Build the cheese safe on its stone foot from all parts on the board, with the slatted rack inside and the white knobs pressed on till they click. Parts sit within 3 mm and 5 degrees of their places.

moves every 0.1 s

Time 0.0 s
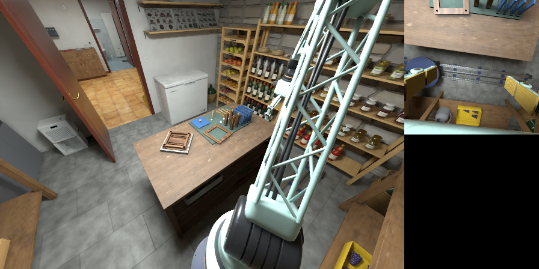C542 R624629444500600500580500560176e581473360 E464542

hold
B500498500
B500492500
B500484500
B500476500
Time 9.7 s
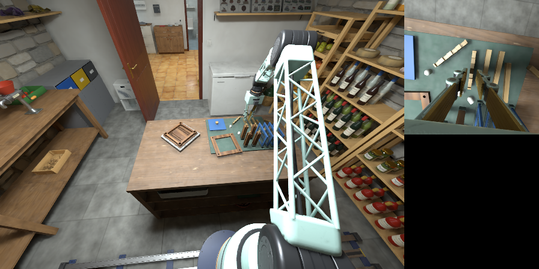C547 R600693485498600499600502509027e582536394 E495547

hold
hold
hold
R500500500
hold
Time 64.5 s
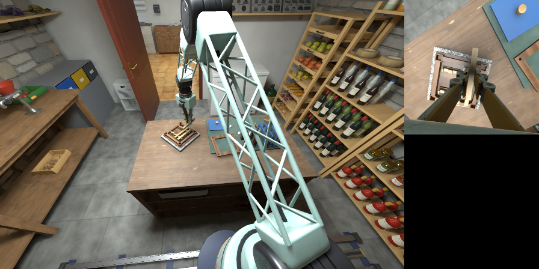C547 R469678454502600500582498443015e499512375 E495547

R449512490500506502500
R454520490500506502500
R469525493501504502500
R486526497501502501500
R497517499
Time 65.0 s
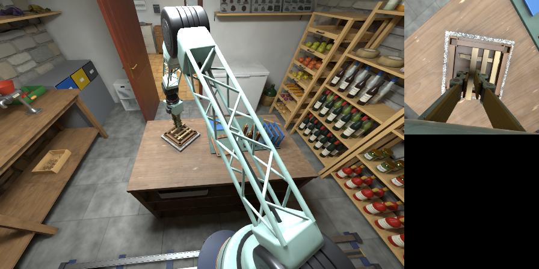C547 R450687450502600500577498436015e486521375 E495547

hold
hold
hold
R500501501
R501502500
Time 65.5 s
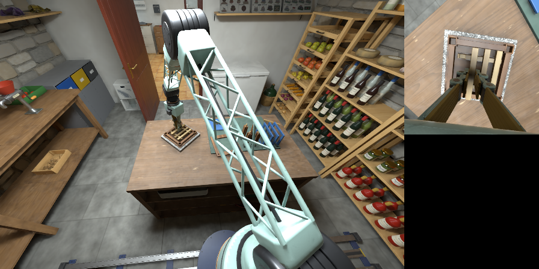C547 R449690449501600500577499436015e486522375 E495547

R501503500500500501500
R501505500
R500505500
R500506500
R500506500
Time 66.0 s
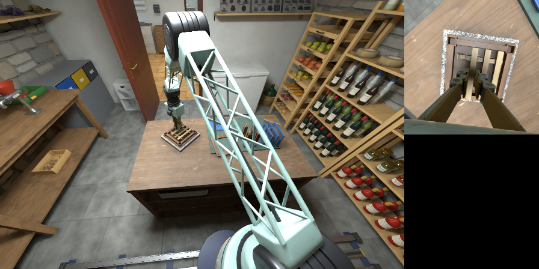C547 R450693450500600500577500436015e487524376 E495547

R500506500
R500505500
R500503500
hold
hold
R500501500500500500510
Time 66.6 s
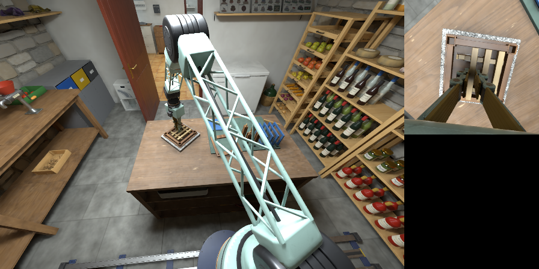C547 R450694450500600500577500436015e486525377 E495547

R500501500500500500506
hold
hold
hold
hold
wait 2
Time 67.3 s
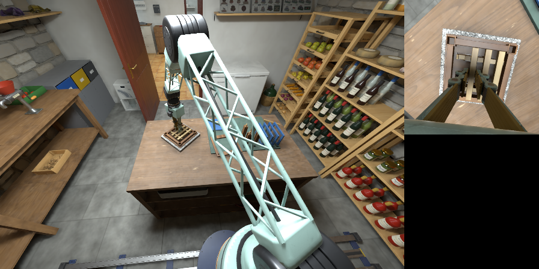C547 R450695450500600500577500436021e486525377 E495547

R501485500
R504469501500501500509
R519463504500503500500
R536472507499506500500
R549484510499509500500
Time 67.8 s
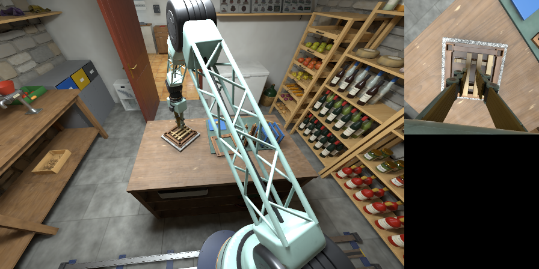C547 R457682451500600501574500432030e493515374 E495547

R554490511499510500500
R555496511499510500500
R555498511500509499500
R555499510500509499500
R555501510500510499500
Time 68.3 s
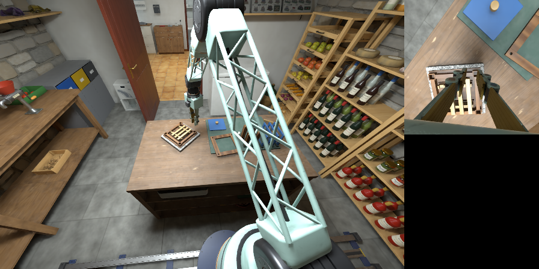C547 R486679457499600500560501420030e511511378 E495547

R555504511500510499500
R555503510500510499500
R554503510500510499500
R555505511500509499500
R555505511500509498500
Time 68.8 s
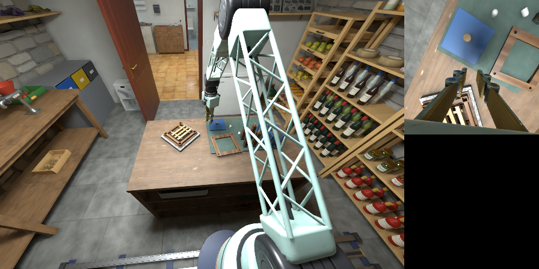C547 R516681463499600500545500411030e530511382 E495547

R555505510500510498500
R554505510500510499500
R554505511500510499500
R554505511501509499500
R554506510501509499500
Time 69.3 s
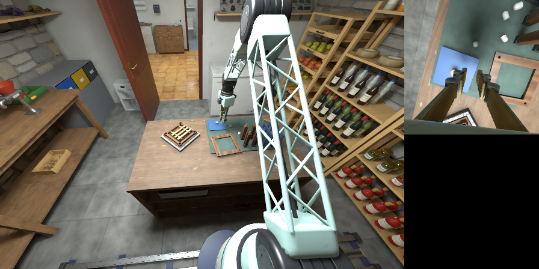C547 R545684469499600499528500404030e548515386 E495547

R555507510501510499500
R555507511500510499500
R554507510500510498500
R554506511501509498500
R554507510501509499500
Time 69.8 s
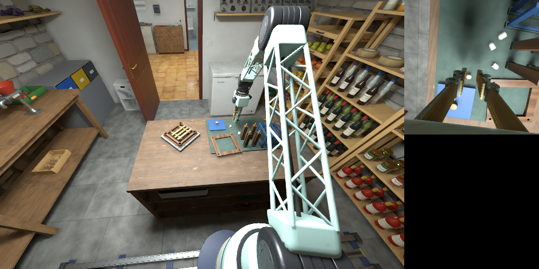C547 R574687474499600499510499401030e566522390 E495547

R555506510501510499500
R554507511501510499500
R553507511501510499500
R555507511501509499500
R555507510500509498500
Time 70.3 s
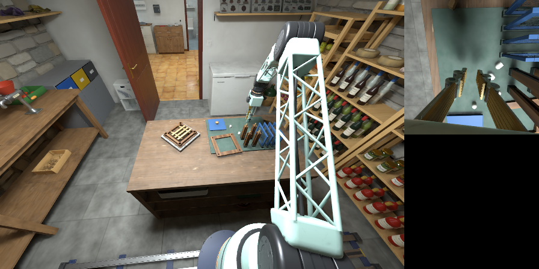C547 R600690480499600499494499400030e584532392 E495547

R555507511501510498500
R554507510501510499500
R554507510501510499500
R554508511501510499500
R554508511501509498500
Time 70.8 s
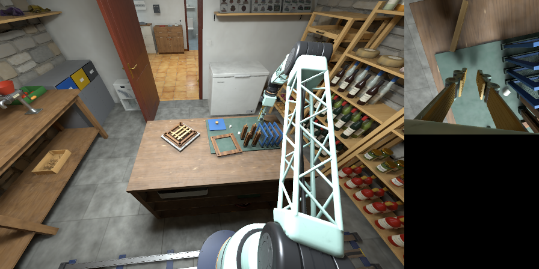C547 R629694485499600499476498403030e601547393 E495547

R554507511501509498500
R554507511502509499500
R552507511502509499500
R544506509501508498500
R533506507501506498500
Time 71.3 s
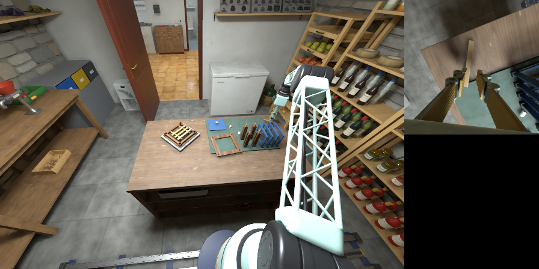C547 R658697491498600499460498408030e616567393 E495547

R517503504
R506500502
hold
hold
R499508499501498504500
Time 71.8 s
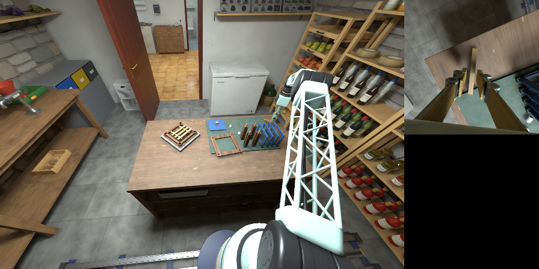C547 R664698492500600499456499410030e619571393 E495547

R498516499501496508500
R500523498501497507500
R499521499
R498512500
R500505501
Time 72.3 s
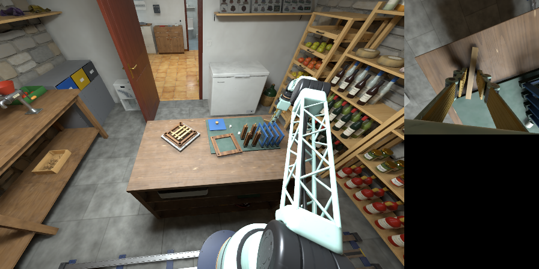C547 R664707491491600500460497408030e622580392 E495547

hold
R500499500500500500470
hold
R500500500
hold
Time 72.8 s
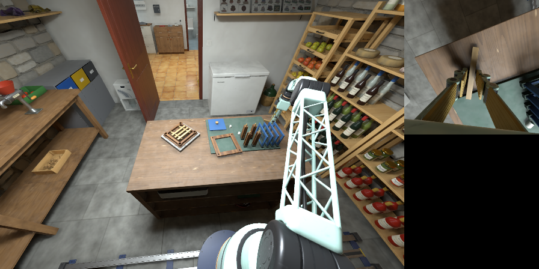C547 R664707492492600500460497408025e622581392 E495547

hold
hold
hold
hold
R497485500500499500500
R491471499
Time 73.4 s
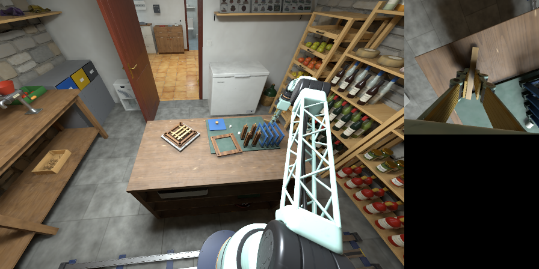C547 R663706491491600500460497408015e622579392 E495547

R476463496500496500500
R460471493500493500500
R450478492499492499500
R448482491499491499500
R447487491499491500500
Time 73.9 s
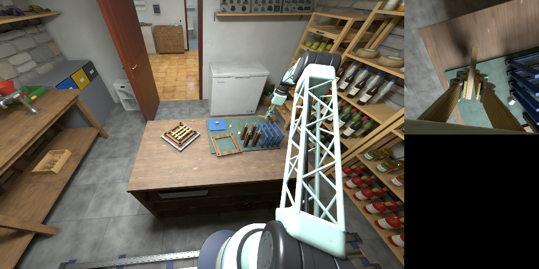C547 R643691488494600502471500404015e610550391 E495547

R446489491499491501500
R446489491499491501500
R446490492499491501500
R446491492499491500500
R446492492499491500500
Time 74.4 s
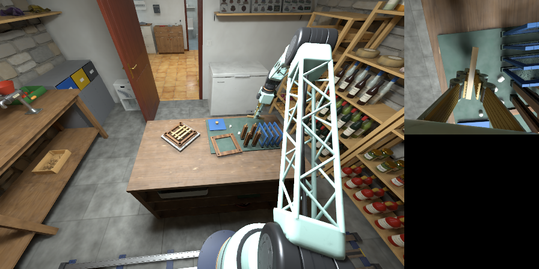C547 R617686484494600501486501401015e593533390 E495547

R445494491499491500500
R445494491499491501500
R446494491500491501500
R446494491500491501500
R445494491499491500500
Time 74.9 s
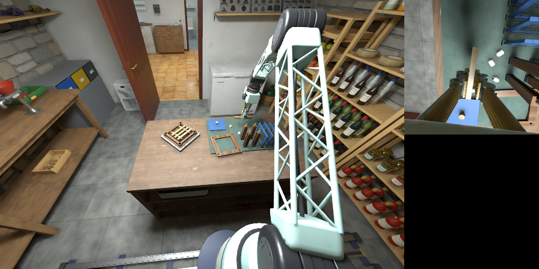C547 R585682479495600501504502400015e575522389 E495547

R446495492499491500500
R446495492499491500500
R446496491500491501500
R445496491500491501500
R446495492500491500500
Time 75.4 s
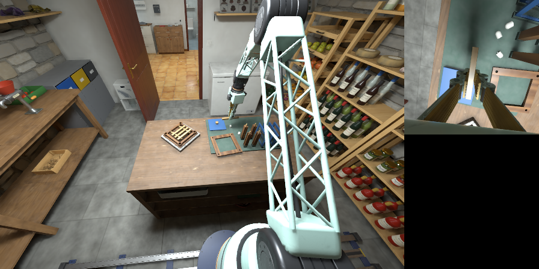C547 R556680474497600501521502402015e556515386 E495547

R446496491499491500500
R445497491499491500500
R445497491500491501500
R445497492500491501500
R446496492500491501500
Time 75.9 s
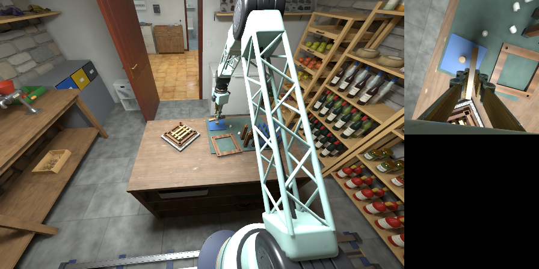C547 R530678469498600501536501407015e538512384 E495547

R446497492500491500500
R446498491500491500500
R445499491500491500500
R445499491500491501500
R445499491500491501500
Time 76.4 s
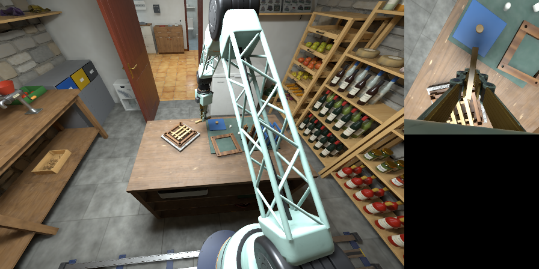C547 R498677464499600501552501415015e519511380 E495547

R446500492500491501500
R446501492500491500500
R446502491500491500500
R445503491500491500500
R445505491500491501500
